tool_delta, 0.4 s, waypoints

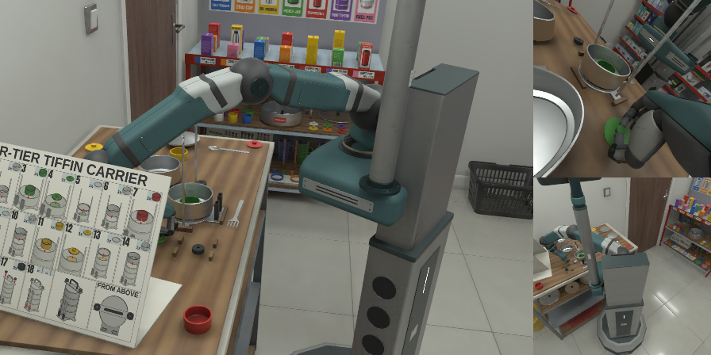R -205 705 1074, -3 99 10, 95 0 31, 5, tips 17 29 106, 19 55 108, 7 44 69. Base. Camera 1620, 3 45 90, 100 -6 0

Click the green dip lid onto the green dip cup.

R508499473504505509497t500501499i500497499m500500497 B500500500
